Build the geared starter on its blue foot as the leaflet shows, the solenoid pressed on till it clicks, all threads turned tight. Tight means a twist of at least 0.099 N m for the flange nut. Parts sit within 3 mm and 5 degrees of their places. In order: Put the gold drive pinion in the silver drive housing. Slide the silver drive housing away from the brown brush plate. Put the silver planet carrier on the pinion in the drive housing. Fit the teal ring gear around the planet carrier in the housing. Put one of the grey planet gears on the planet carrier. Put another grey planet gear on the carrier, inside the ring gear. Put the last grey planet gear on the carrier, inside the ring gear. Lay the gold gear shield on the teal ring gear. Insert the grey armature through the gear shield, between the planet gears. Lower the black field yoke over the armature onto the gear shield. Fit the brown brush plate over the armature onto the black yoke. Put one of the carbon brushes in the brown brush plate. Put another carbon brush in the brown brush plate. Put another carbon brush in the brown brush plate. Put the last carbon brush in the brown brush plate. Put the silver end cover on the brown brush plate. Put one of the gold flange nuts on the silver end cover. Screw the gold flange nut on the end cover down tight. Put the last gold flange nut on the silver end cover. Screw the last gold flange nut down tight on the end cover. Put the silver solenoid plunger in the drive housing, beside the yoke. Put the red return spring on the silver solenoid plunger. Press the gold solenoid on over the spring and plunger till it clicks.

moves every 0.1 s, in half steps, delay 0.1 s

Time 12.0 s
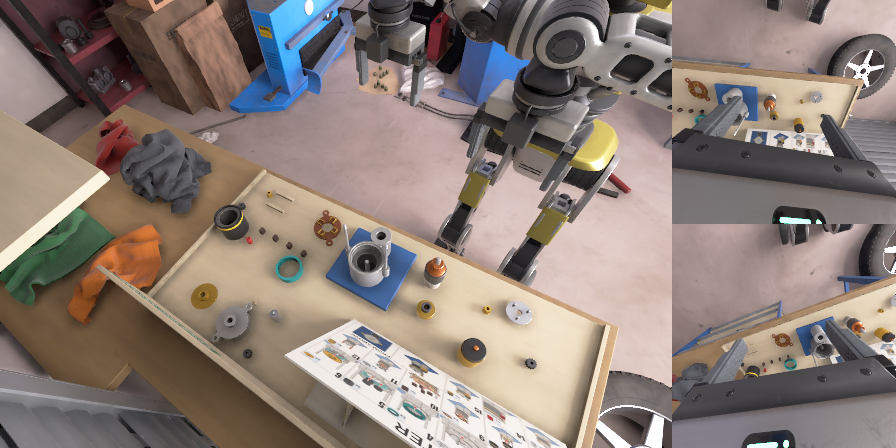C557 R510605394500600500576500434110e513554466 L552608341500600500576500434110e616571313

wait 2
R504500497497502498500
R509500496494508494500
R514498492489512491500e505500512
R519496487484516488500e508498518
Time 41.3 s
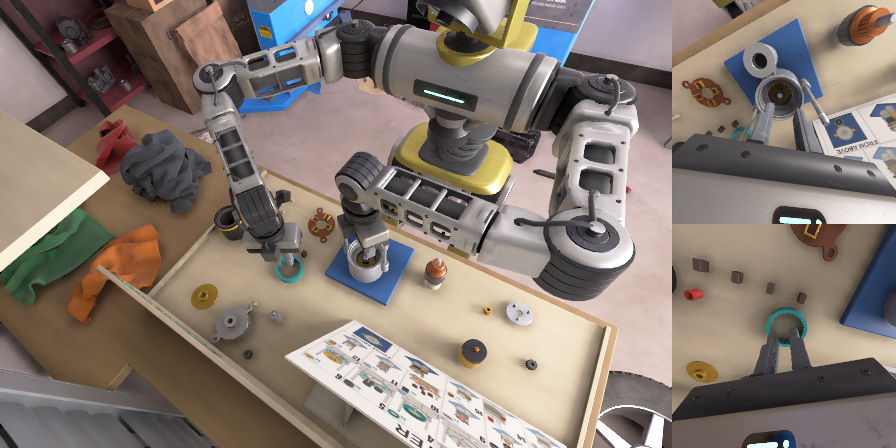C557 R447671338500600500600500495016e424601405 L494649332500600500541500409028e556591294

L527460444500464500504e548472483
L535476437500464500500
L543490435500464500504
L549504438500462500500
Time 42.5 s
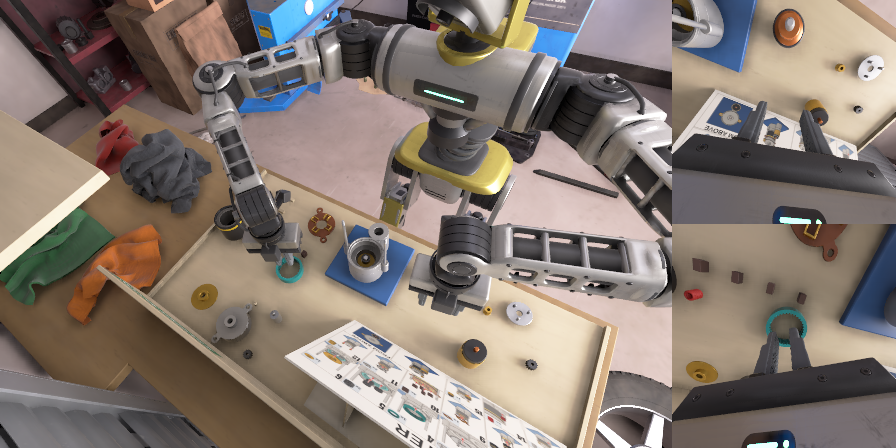C557 R447672338500600500600500495016e424601405 L529653300500600500596500471050e600593288

L572530486500464500500
L573530493501462498500
L573530497500462500500
L573528504500464500500
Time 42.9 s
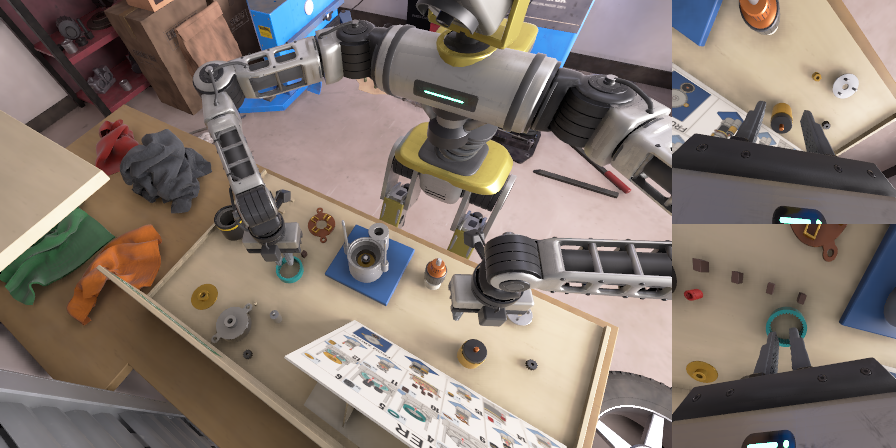C557 R447671338500600500600500495016e423601405 L543659298500600500600500495050e612595291

L574528507500464500500
L574528512500464500500
L572526515501464498500
L565524518501466498500
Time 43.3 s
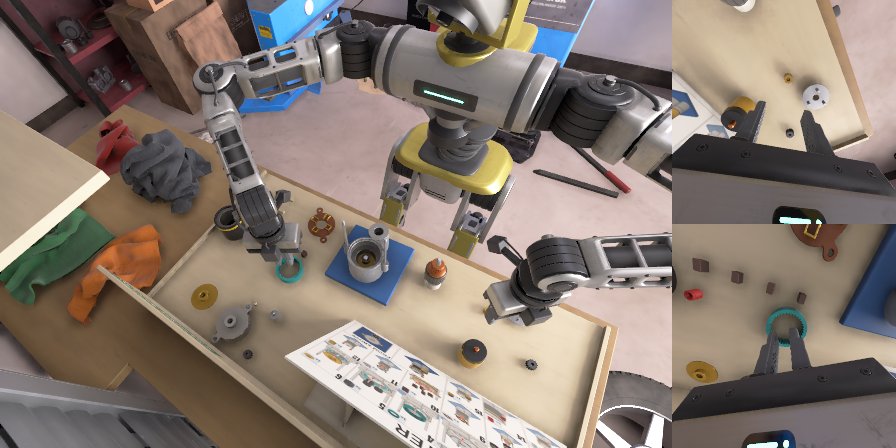C557 R447671338500600500600500495016e424601405 L561666301499600500596501526050e632599301

L558522519500470500500
L544516516498476499500
L530510512500484500500
L513506505
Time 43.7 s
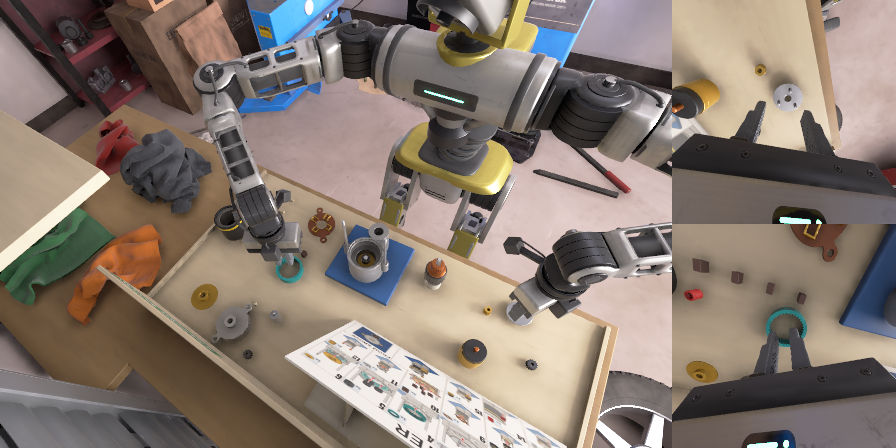C557 R447671338500600500600500495016e424601405 L571669304499600500590501544050e642601310

L504502500501498498500
L500500500
hold
hold
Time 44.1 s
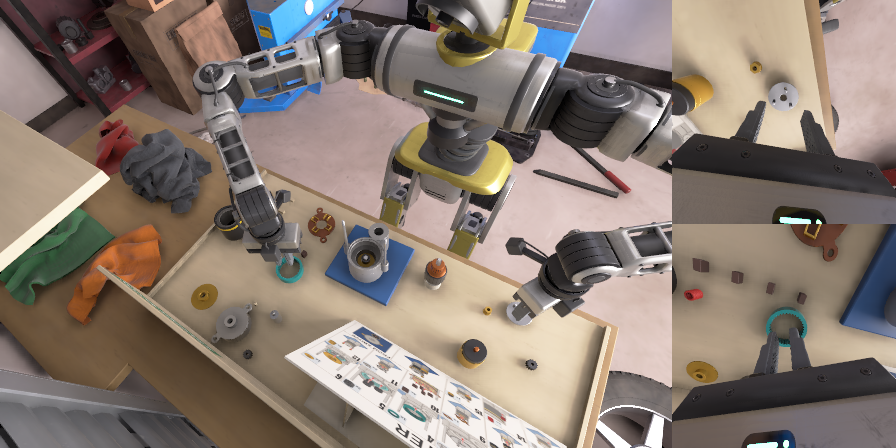C557 R447671338500600500600500495016e424601405 L571670304500600500590500545050e642601310

hold
L499522497
L499542497500498500500
L499544497
L500532500
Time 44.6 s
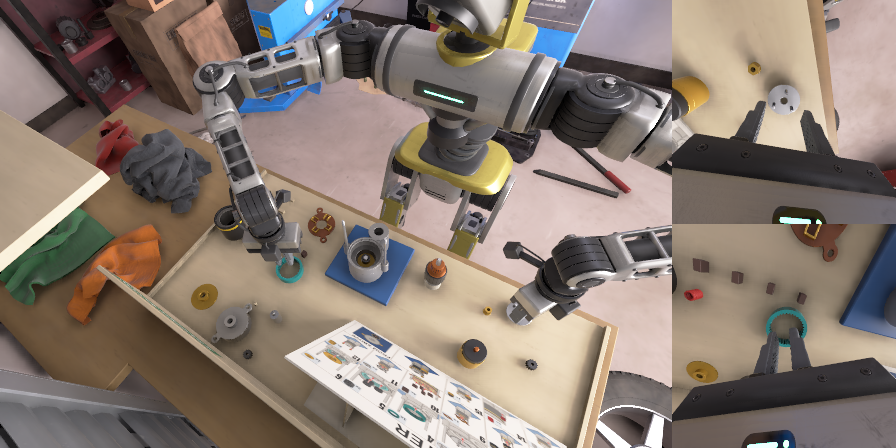C557 R447671338500600500600500495016e424601405 L571675304500600500589500545050e640602308

L500518500
hold
L500500500
L500498500500500500488
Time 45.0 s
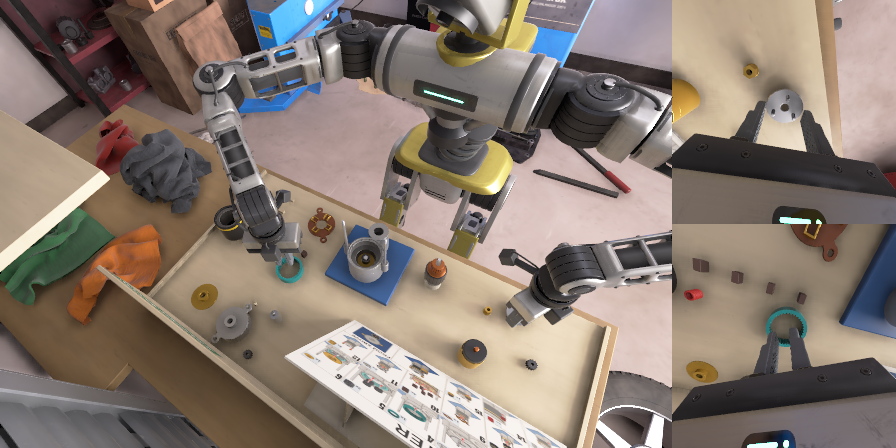C557 R447671338500600500600500495016e424601405 L571679304500600500589500545050e640602308

hold
L500500500
hold
L500500500500500500481
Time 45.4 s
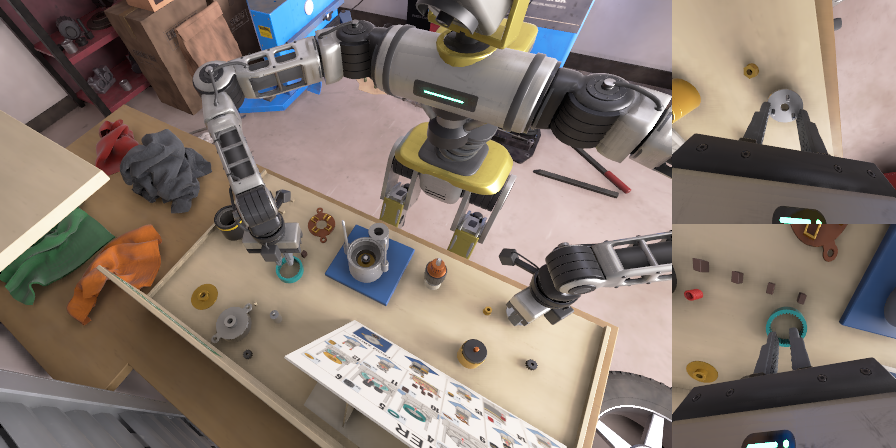C557 R447671338500600500600500495016e424601405 L571679304500600500589500545038e640602308

hold
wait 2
L500498500
L494484499
L480470498
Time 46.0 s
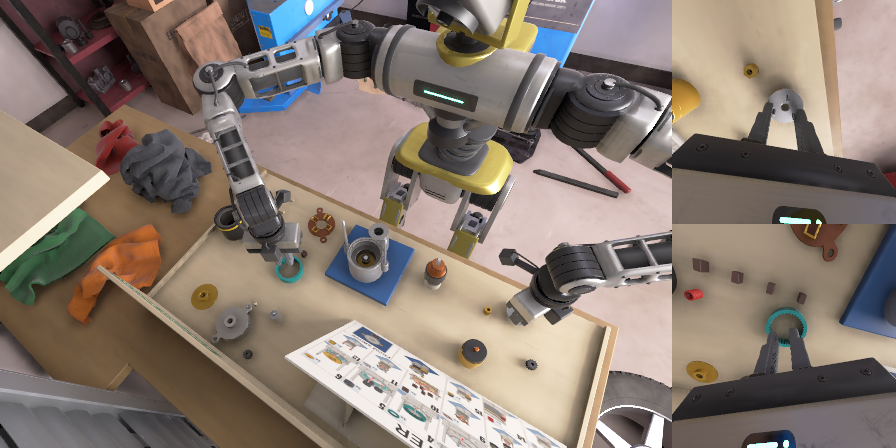C557 R447671338500600500600500495016e424601405 L571678304500600500589500545031e640602308

L453466494e461492464
L427466491e433488444
L411466491e413486438
L404468495499498502500
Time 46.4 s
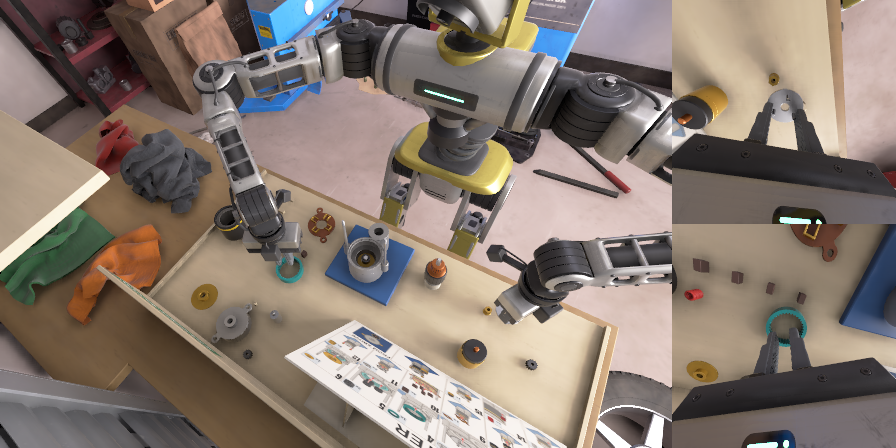C557 R447671338500600500600500495016e424601405 L559671302500600500589500545031e627600297

L402468498
L403468501500498500500
L401470504
L401472509
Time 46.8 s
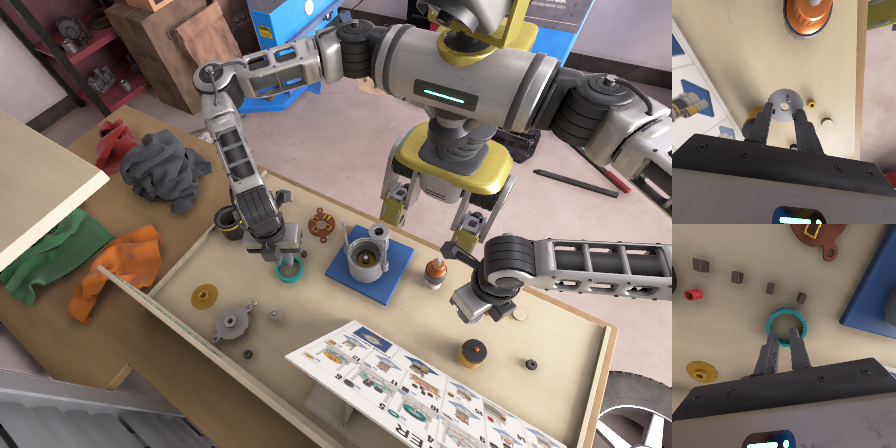C557 R447671338500600500600500495016e424601405 L538664302500600500588500547031e605598288

L402472516499498502500e400484485
L404472520e403482494
L406474525e401486502
L406476532e401488509
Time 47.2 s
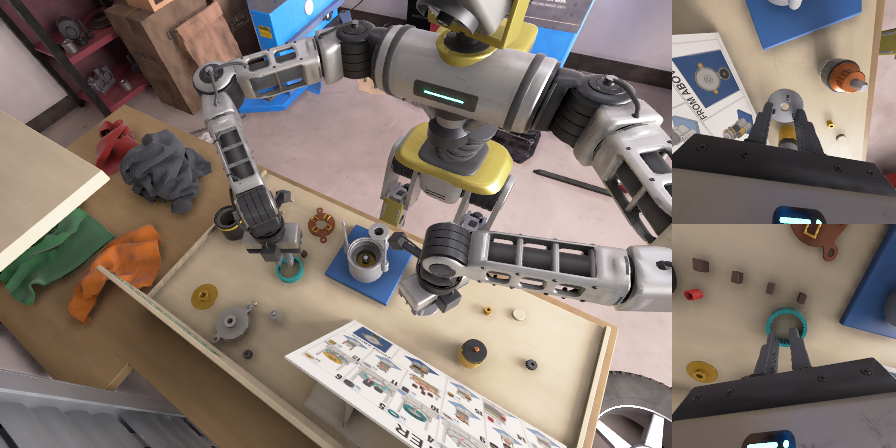C557 R447672338500600500600500495016e424601405 L519659305500600500588500547031e588595286

L409478540
L413482550500498500500
L424486563
L438492573
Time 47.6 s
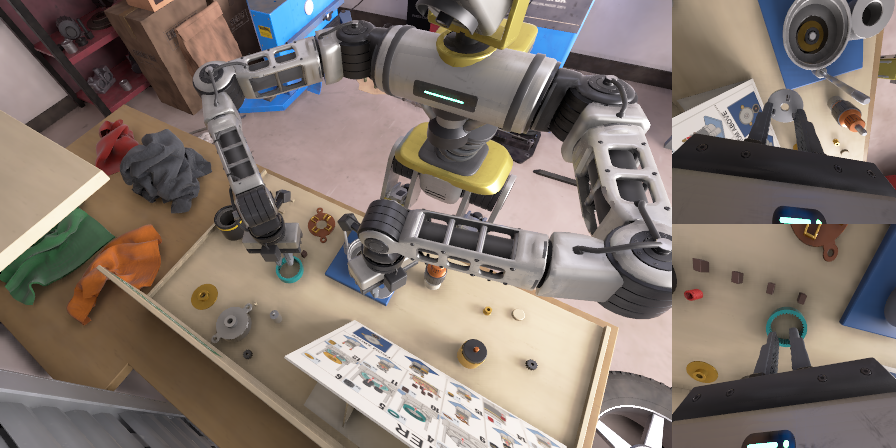C557 R447671338500600500600500495016e424601405 L496653316501600500588500548031e561593291

L468500578499498502500
L497508574
L516510553
L522508531502500501500
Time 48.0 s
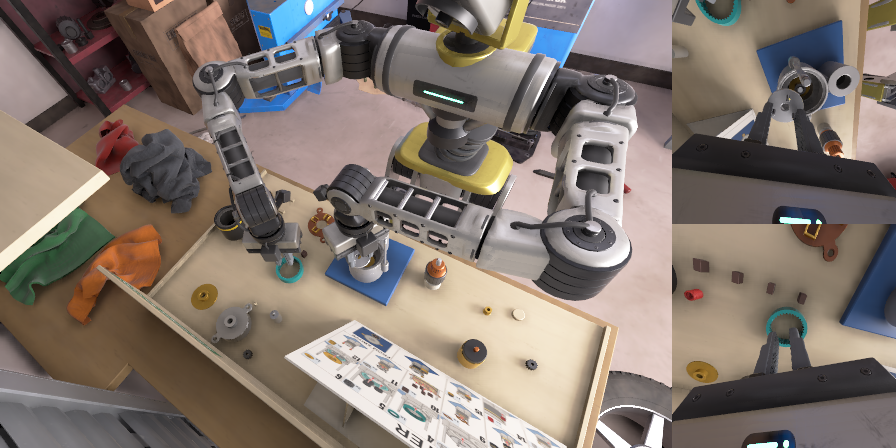C557 R447671338500600500600500495016e424601405 L491654330500600499587500549031e553593295

L515506513
hold
hold
hold
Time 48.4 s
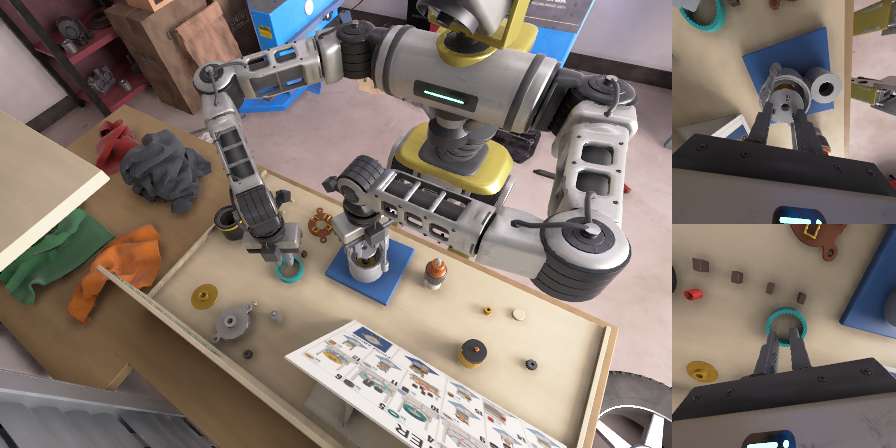C557 R447671338500600500600500495016e424601405 L494655335499600500587501549031e554593295

L501518498
L501536498
L501540498500498500500
L500536500
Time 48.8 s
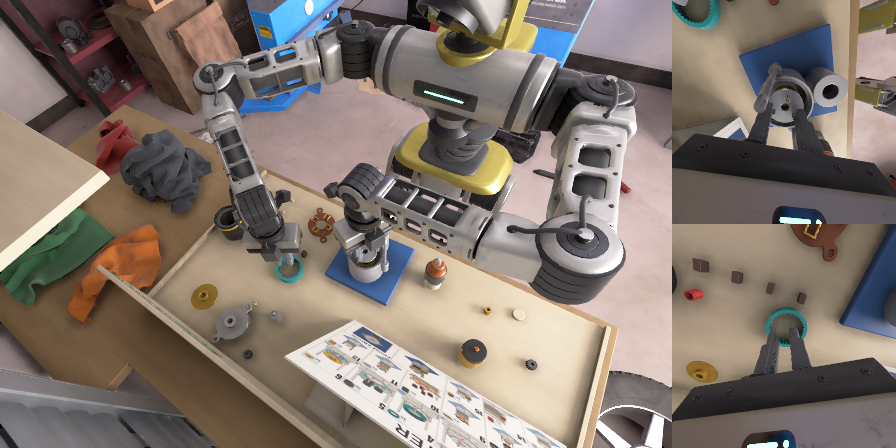C557 R447671338500600500600500495016e424601405 L494660334500600500587500549031e554595295

L500528500
L500520500
L500510500
hold
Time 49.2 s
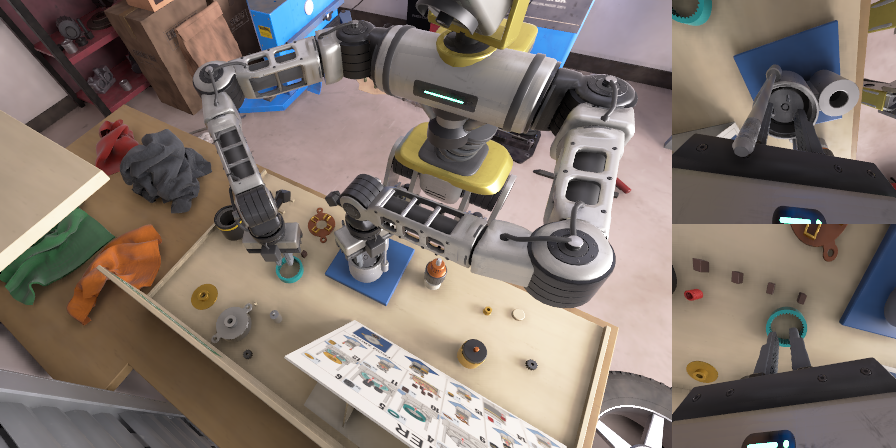C557 R447671338500600500600500495016e423601405 L494666334500600500587500550031e553599295

hold
R502518497 L500500500500500500510
R504534493 L500500500500500500505
R503536495
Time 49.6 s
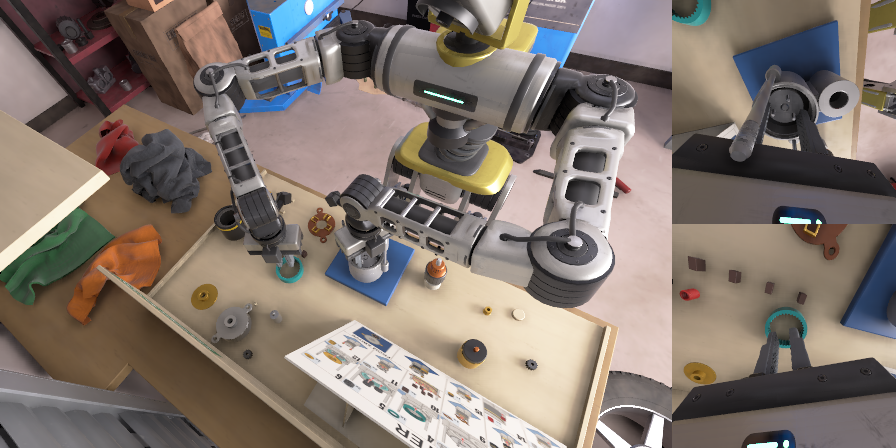C557 R447674338500600500600500495016e424601404 L494666334500600500587500550037e553599295

R501526498500500500508 L500496500
R500514500 L500478500
R500506500500500500510 L502456501
L503436499
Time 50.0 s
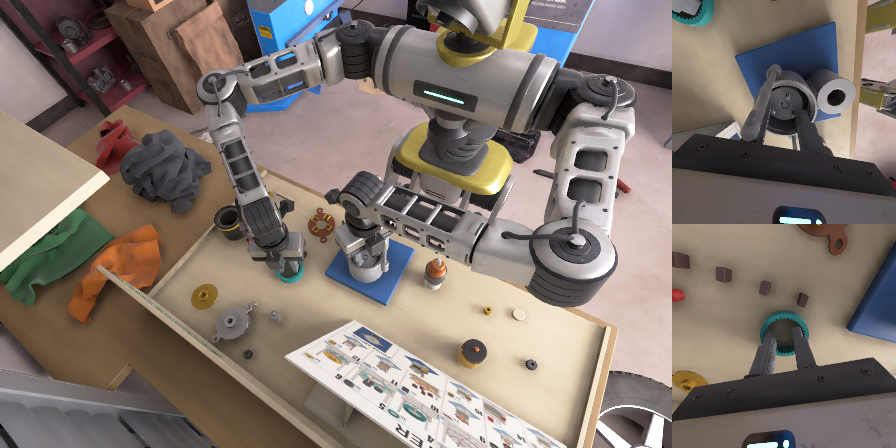C557 R447679337500600500600500495030e424604403 L494661334500600500587501550036e554596294

L506426501
L516416500
L530410496
L548420483500508500500e548454488
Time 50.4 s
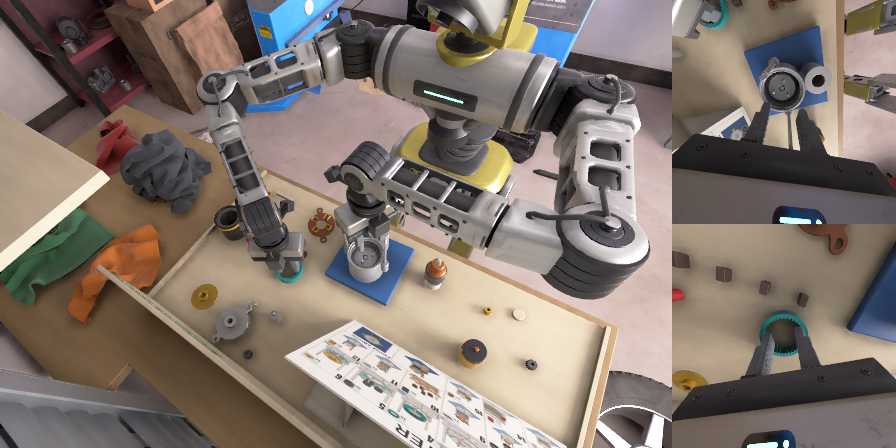C557 R447679337500600500600500495030e424604403 L497645334499600500587501550036e556590294

R502496501 L565438470500516500500
R505476496 L577466456501522498500
R511452488 L580492447501524498497
R532438472 L580512439501524498500
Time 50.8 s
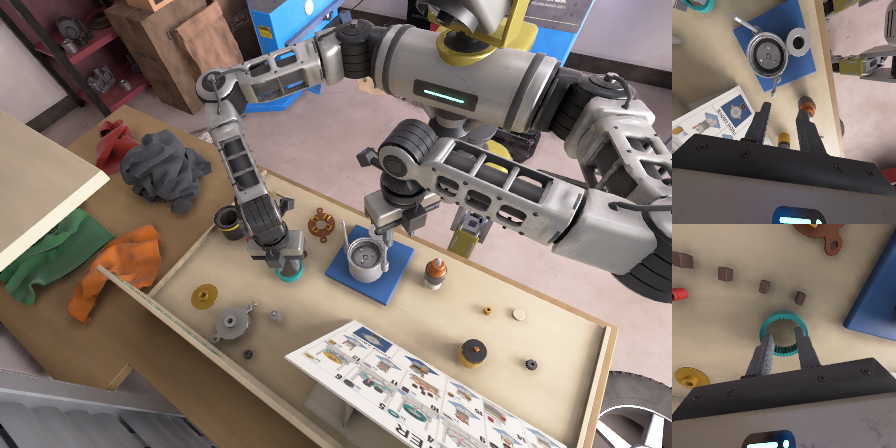C557 R448675337500600500600500494030e424603403 L511634327499600500592501538036e571583290

R552434456500496500500e515470449 L575524436498524499500
R563438448500488500500e526470434 L571532434498524499500
R571442448500482500500e532474431 L568538435500524500500
R582452456500478500500e534476434 L566544436501526498500
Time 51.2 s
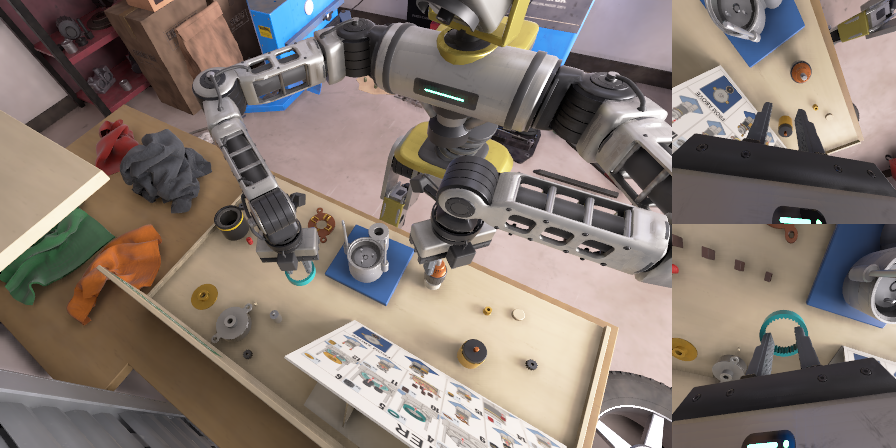C557 R462660326500600500600500502030e429596390 L530641311499600500598501519033e598591287

R590460470500476500500 L564546435501526498500
R594472500500476500500 L563546437498524499500
R594486530500478500500 L562550438498524499500
R580494549500484500500 L561552440500524500500
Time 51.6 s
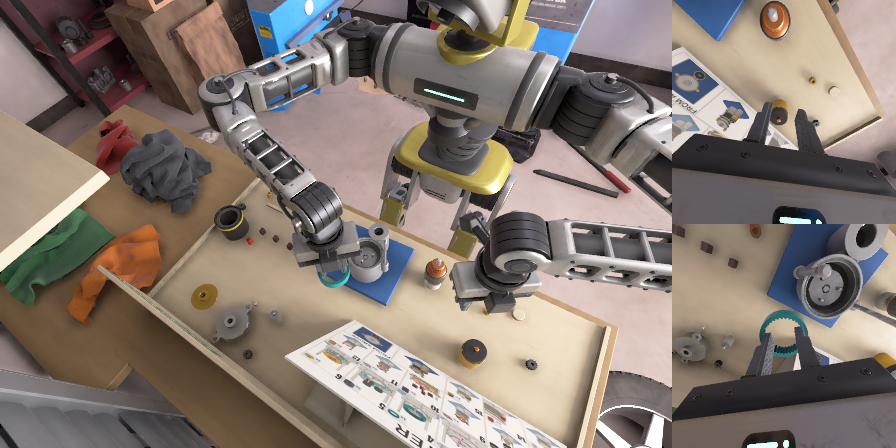C557 R482654325500600500598500520030e435593380 L544651297500600500600500500033e616597292

R563502559500490500500e505494496 L561554440500524500500
R546504549e499494502 L562556443498526499500
R529502535501498498500e499496502 L563558448498526499500
R514500517 L562554459500522500500
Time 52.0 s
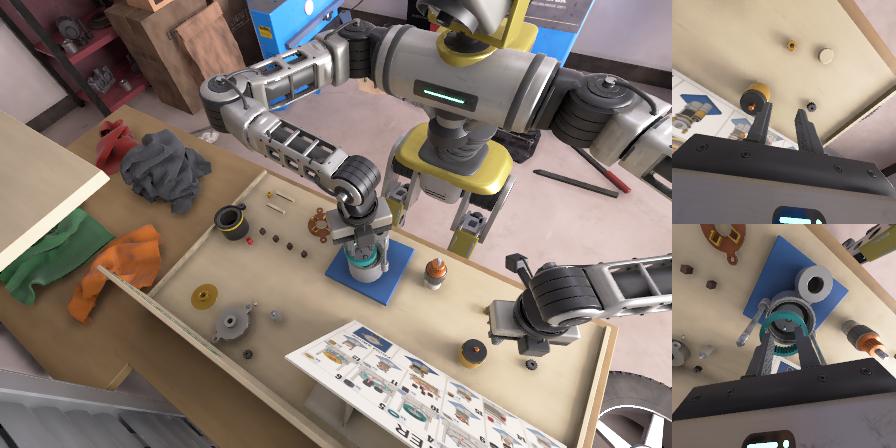C557 R493654335499600500597501525030e436592379 L557664285500600500598500481033e628601298

L556550470500520500500
L544538483500516500500
L531524494500510500500
L517512498
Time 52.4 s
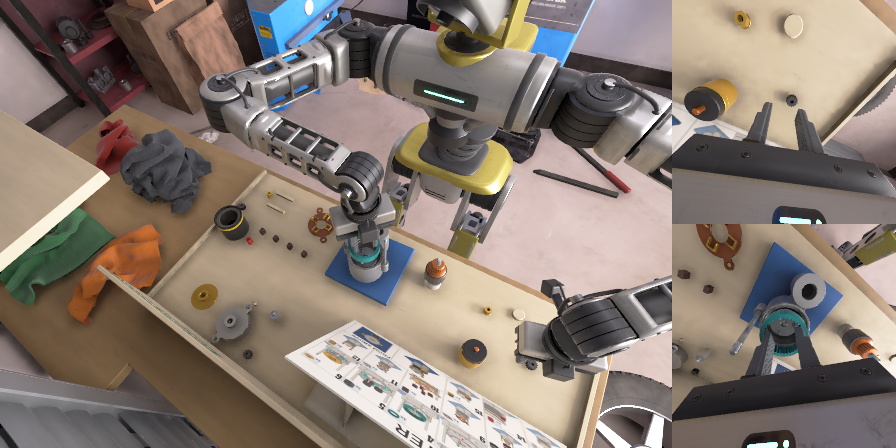C557 R493654336500600500597500525030e436592379 L567672280500600501595501470033e634602303

L505502498498502499500
hold
hold
R501514498
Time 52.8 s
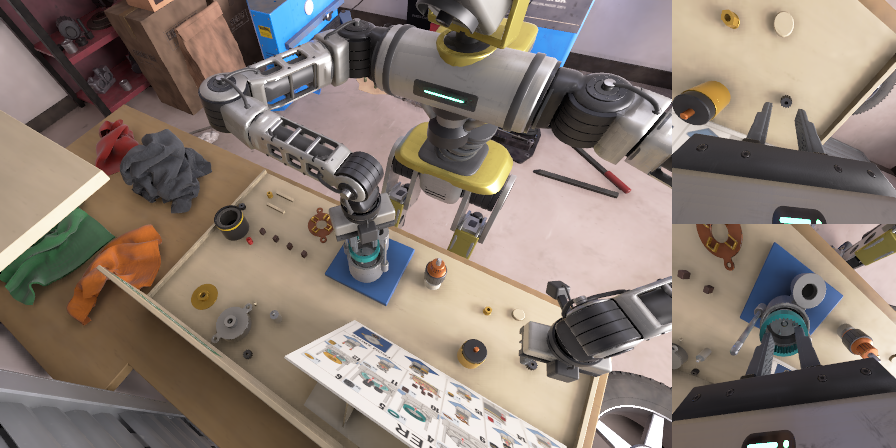C557 R493654336500600500597500525030e436592379 L568673280500600500595500469033e635602303

R502528497
R502530497
R501522498
hold
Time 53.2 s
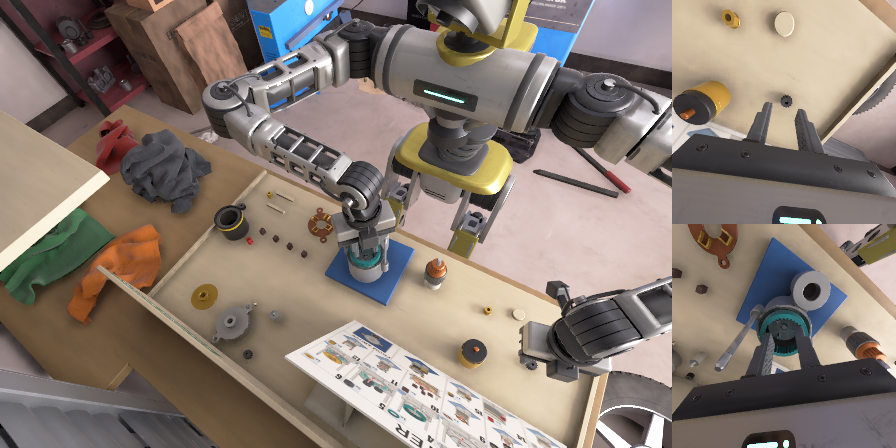C557 R493659335500600500597500525030e436594378 L568673280500600500595500469033e635602303

hold
R500500500
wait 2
R500510500
R500520500
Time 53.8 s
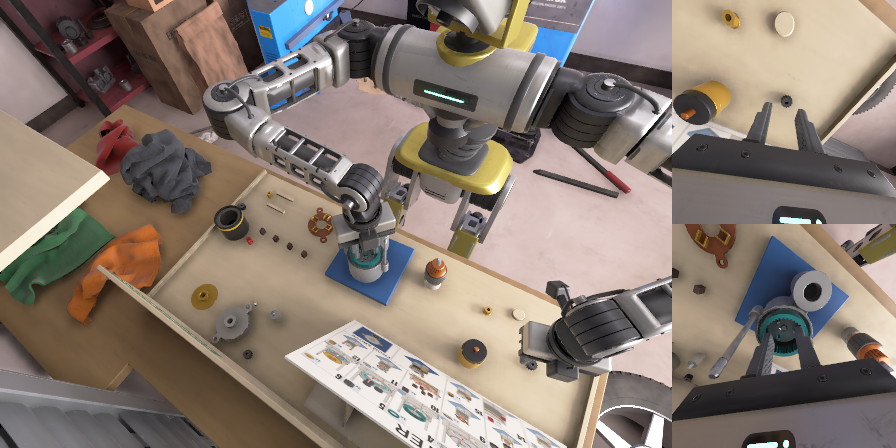C557 R493661335500600500597500525030e436596378 L568673280500600500595500469033e635602303

hold
R500504500
hold
R500500500500500500490
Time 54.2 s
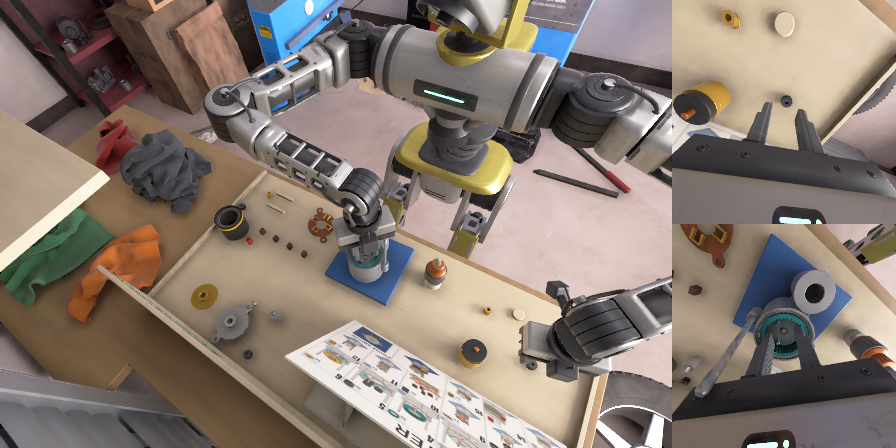C557 R493663335500600500597500525030e436597378 L568673280500600500595500469033e635602303

R500500500500500500490
hold
hold
R500490500
R500470500
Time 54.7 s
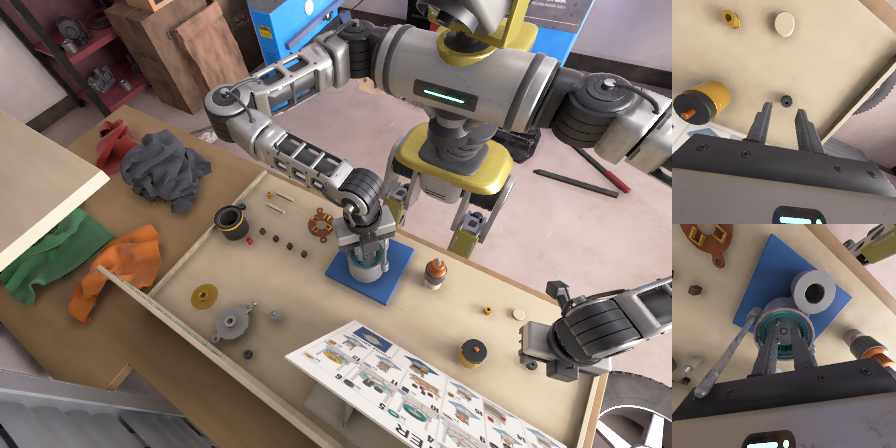C557 R493662335500600500597500525020e436596378 L568673280500600500595500469033e635602303

R487456490497504501503
R468454475493508501500
R448468457490512501500
R432490446487514502500
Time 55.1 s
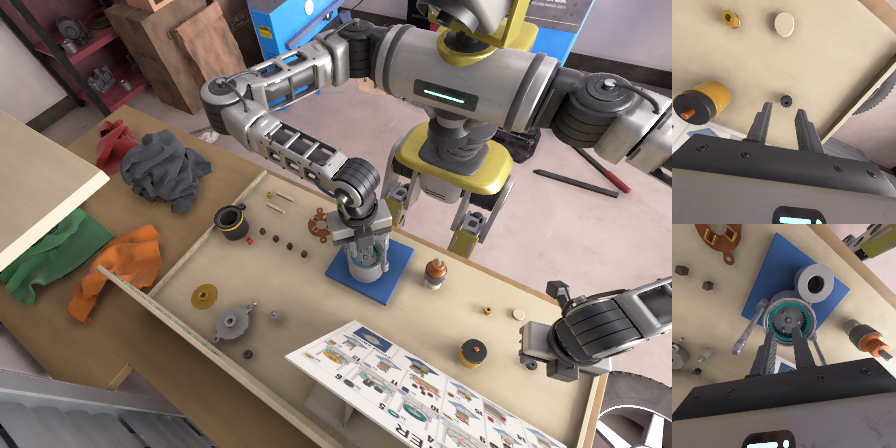C557 R489654332499600497598501521023e434592381 L568673280500600500595500469033e635602303

R422508438487516502503e487500520
R421518437487516502500
R421522437486514501503
R421526440486514501500
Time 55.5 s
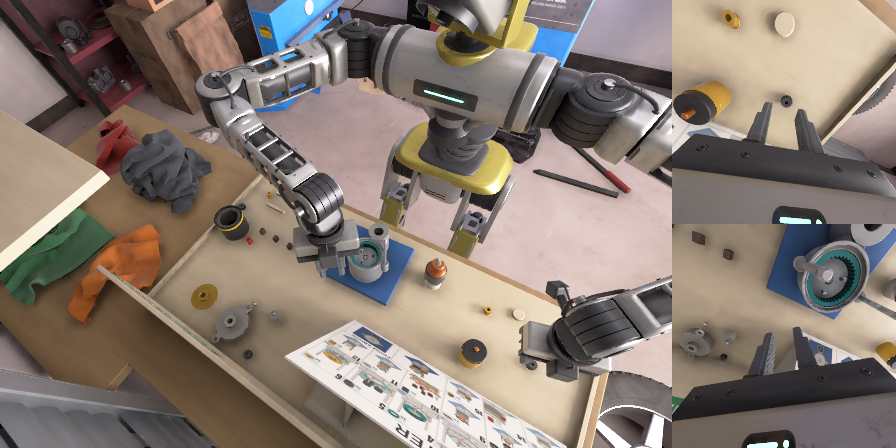C557 R474655320498599489599504510026e433593384 L568673280500600500595500469033e635602303

R420528442486514501500
R422530443487514499500
R422532443485516498500
R422532443485516498500e506520490
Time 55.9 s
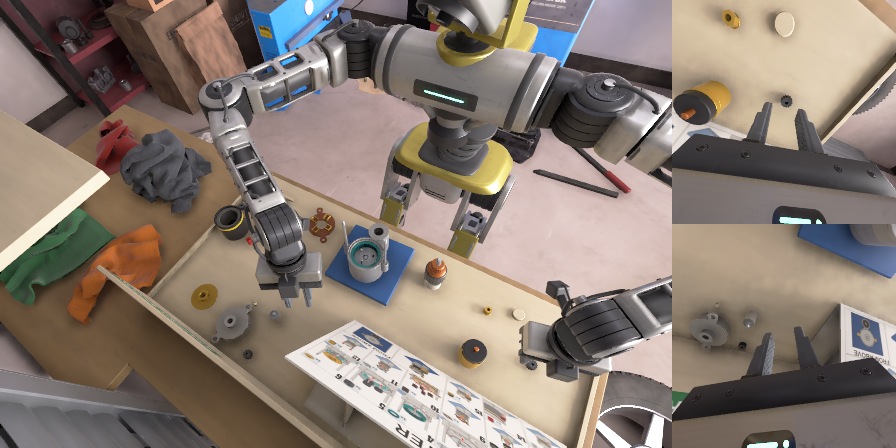C557 R454662306496597478600504498029e432600385 L568673280500600500595500469033e635602303

R424532444487514499503
R425530446487514499500
R432526453487512499500
R444520461488510500500
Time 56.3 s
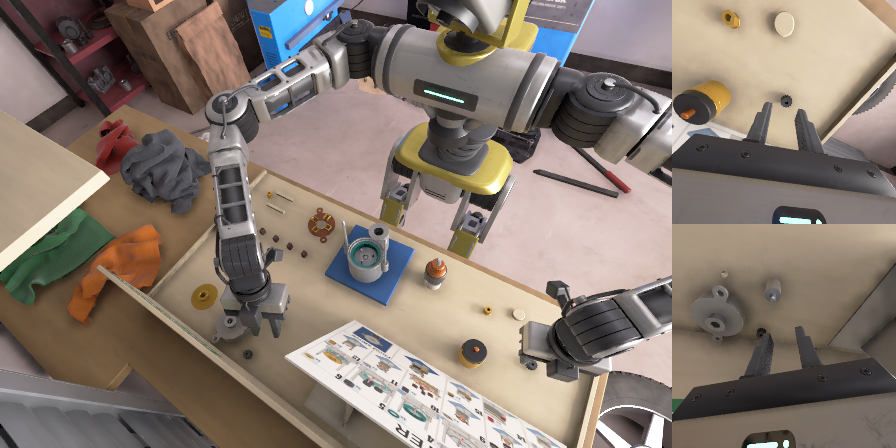C557 R439668295494595470599502488032e434604382 L568673280500600500595500469033e635602303

R455514470491508500500
R466510479492506498500
R478504486
R492502493
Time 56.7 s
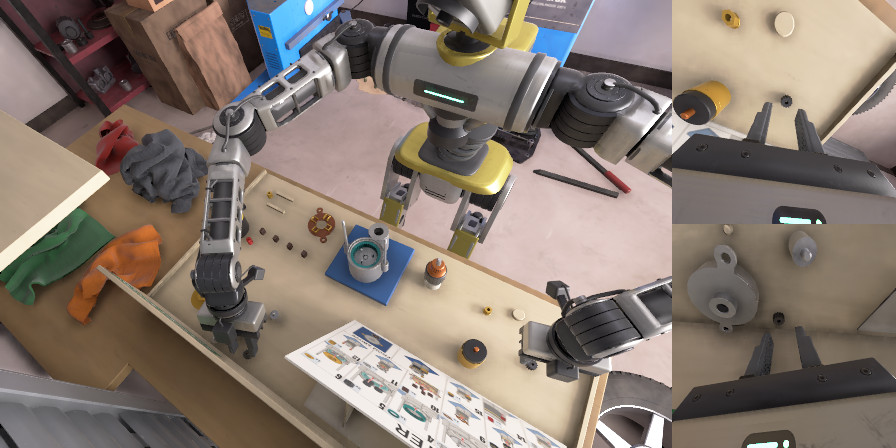C557 R428672288493593464598500481032e437609379 L568673280500600500595500469033e635602303

hold
hold
hold
R499516502499508502500
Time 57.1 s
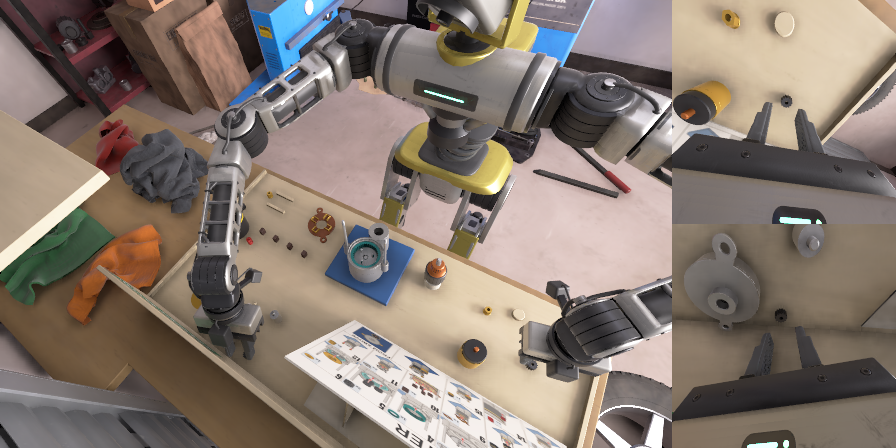C557 R428672288493593464598500481032e437609379 L568673280500600500595500469033e635602303

R497530501499516502500
R500536500500514500500
R500530500
R500518500500502500500
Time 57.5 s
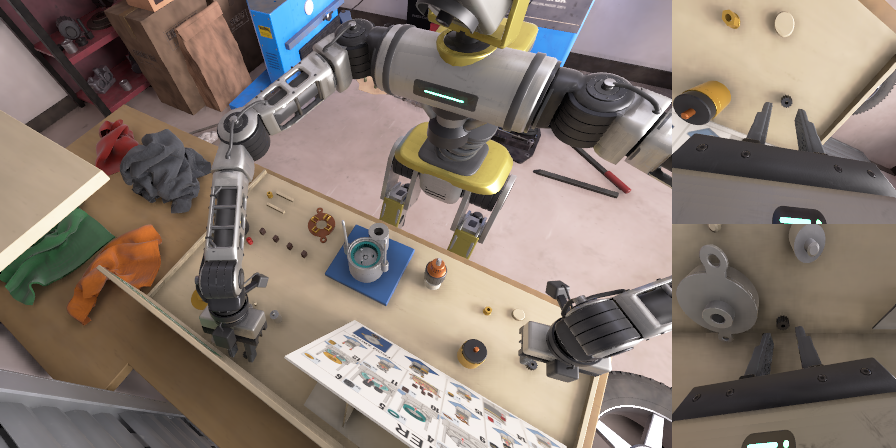C557 R428678288490593464596500473032e438612378 L568673280500600500595500469033e635602303

hold
hold
R500500500500500500491
hold
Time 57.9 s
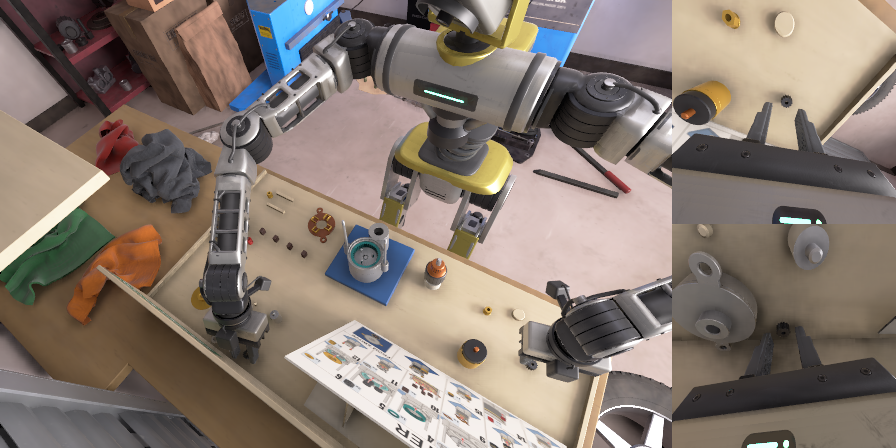C557 R427679288489593464596500472032e438612378 L568673280500600500595500469033e635602303

R500500500500500500484
hold
R502498501
R503486504502496501500e496484500
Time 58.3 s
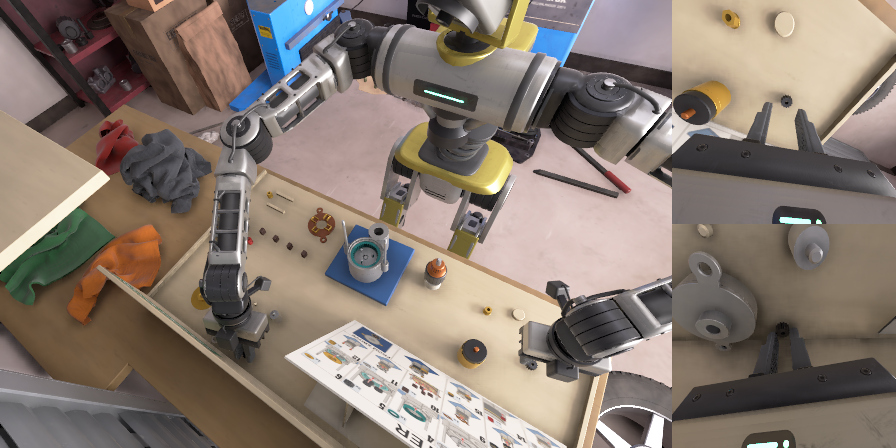C557 R427679288489593464596500472017e438612378 L568673280500600500595500469033e635602303

R503474504503492502500
R508470507505484503500
R515474513507478504500
R520474518509472505500
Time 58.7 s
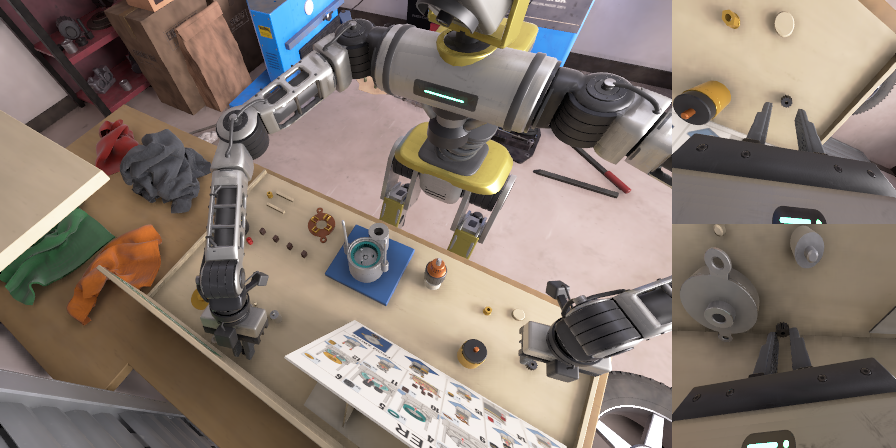C557 R429675289490593466598502479017e437609378 L568673280500600500595500469033e635602303

R522474522510468506500
R525472521512466507500
R527470522512466507500
R527472525511464504500
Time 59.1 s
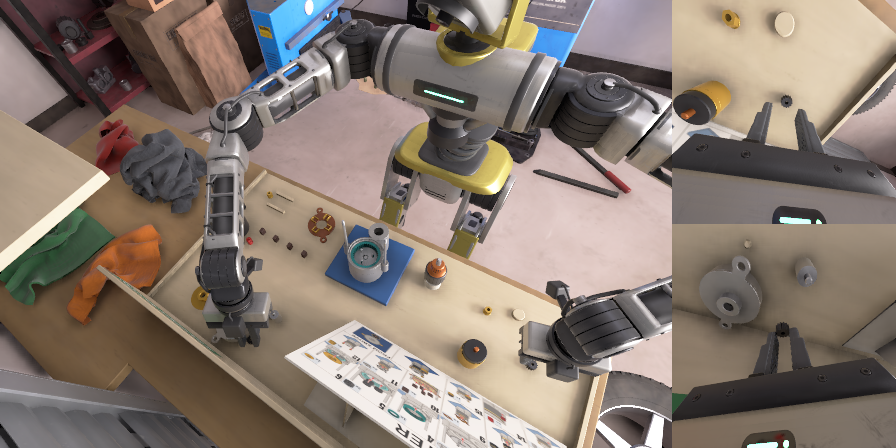C557 R434668294494596472600508506017e435604381 L568673280500600500595500469033e635602303

R527472525511464504500
R529474526511464504500
R530472524510464503500e494476506
R530472524511464501500
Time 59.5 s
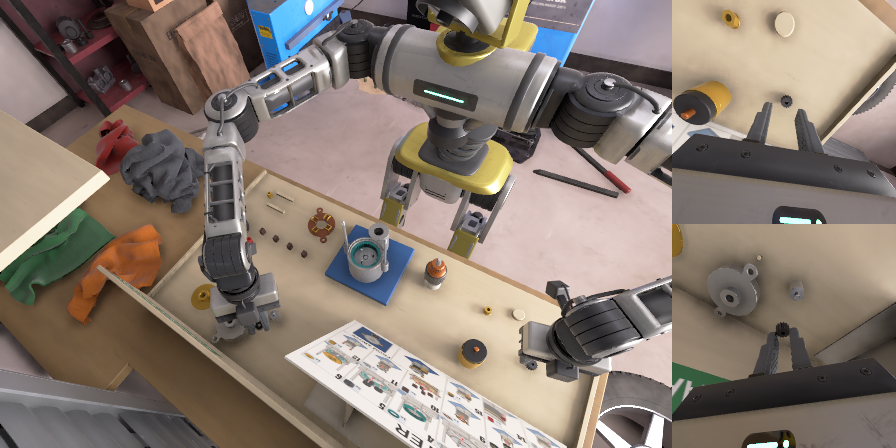C557 R440662299497598478594510533017e433600383 L568673280500600500595500469033e635603303

R529474526511464501500
R530474524509462500500
R532474525509462500500
R532476525509464500500
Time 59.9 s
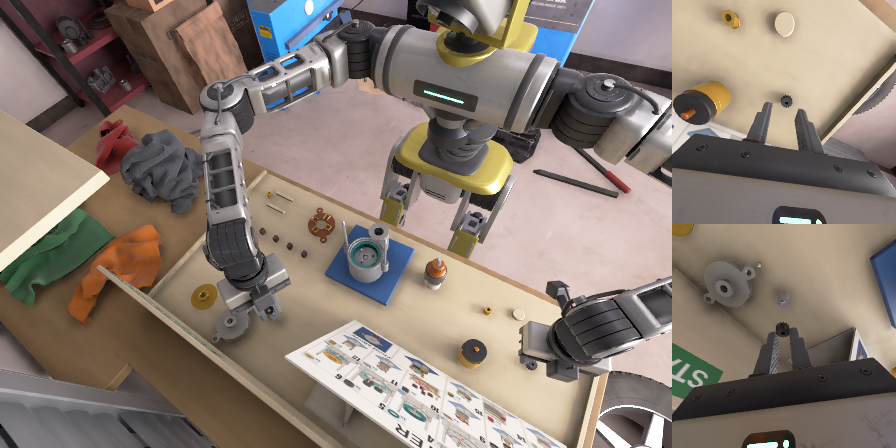C557 R446657304501599484583508556017e433597383 L568673280500600500595500469033e635603303

R532476525509464500500
R532476525507462499500
R533476523506462497500
R533478523506464497500e501488498
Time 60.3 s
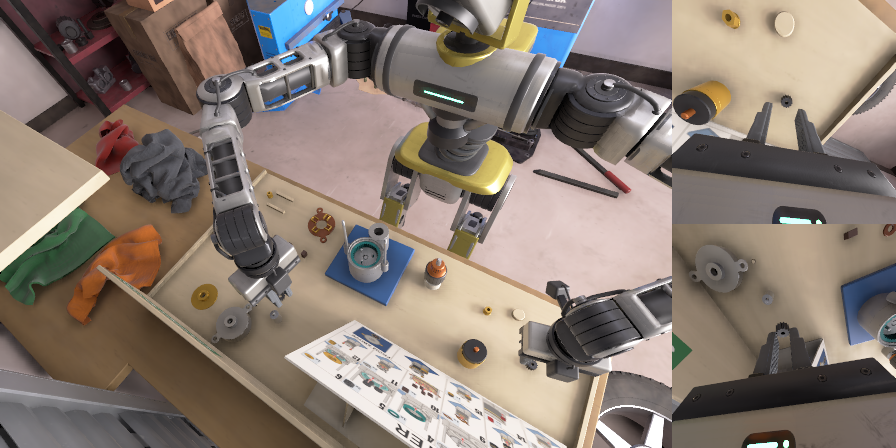C557 R454651310505600492560504580017e432595384 L568673280500600500595500469033e635603303

R535478524508464498500e502482501
R535480524506462497500
R535480524507462495500
R535480524506464494500
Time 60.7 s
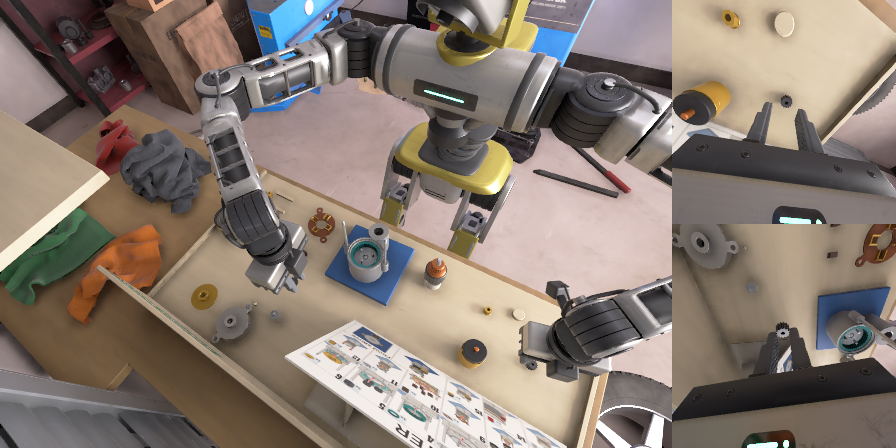C557 R461647315508600498539499592017e433592384 L568673280500600500595500469033e635602303

R536482525506464494500
R538484526506462494500
R539484524504462493500
R539488524505464491500
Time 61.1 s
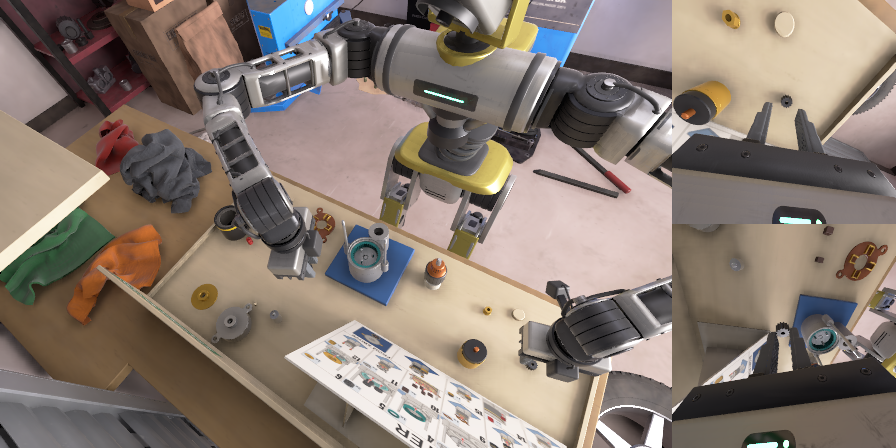C557 R470642321512599506507493599017e433592383 L568673280500600500595500469033e635602303

R539490524505464491500
R540494523503464490500e504500493
R540498523503464490500e505502491
R542502523503464490500e510504487
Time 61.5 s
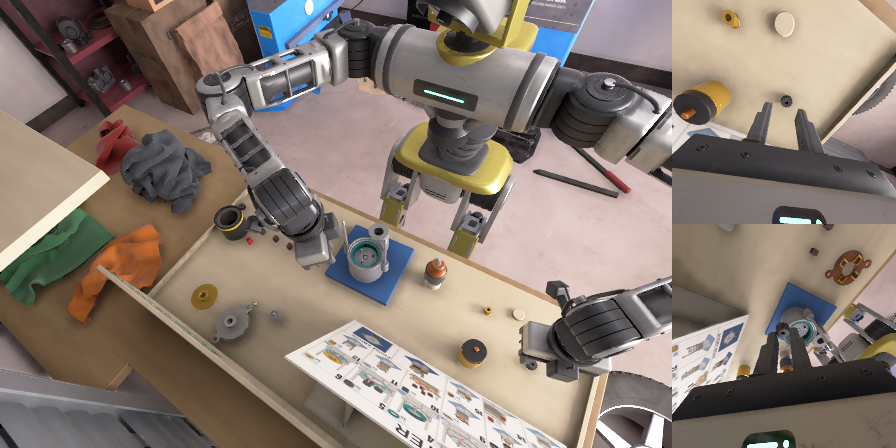C557 R479640326517598512479491597017e434592381 L568672280500600500595500469033e635602303

R541508521503464490500 Le498504499
R539516517502464488500
R534524517502464488500
R529532514501464487500
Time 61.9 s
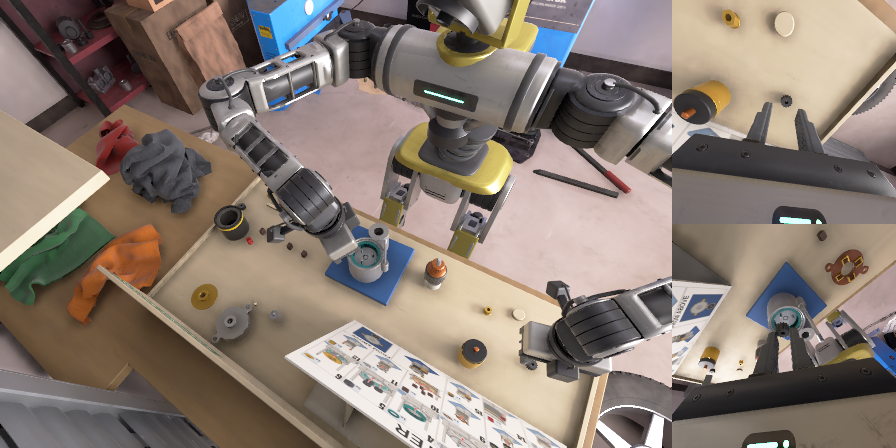C557 R487643330520596520453492588017e436595379 L568672280500600500595500469033e635602303

R524536511501464487500
R516538509501468487500
R508536507500472488500
R504526505500478491500
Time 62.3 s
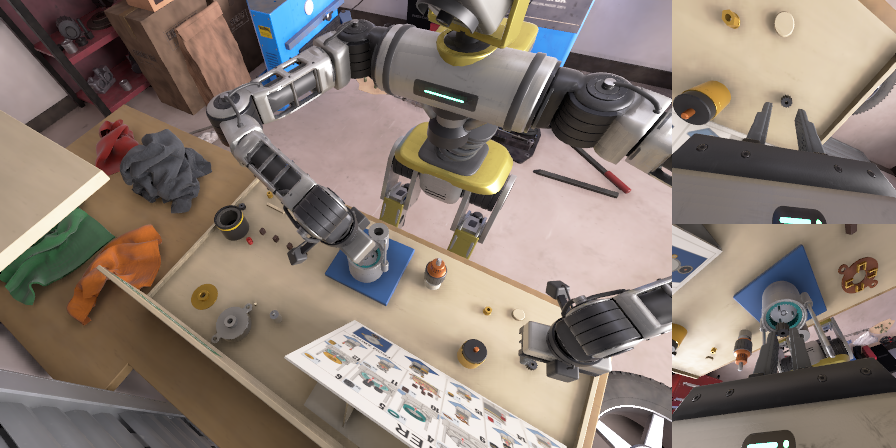C557 R492650333523594525433497574017e437600377 L568673280500600500595500469033e635602303

R503518502501486494500
R502510501499492497500
hold
hold
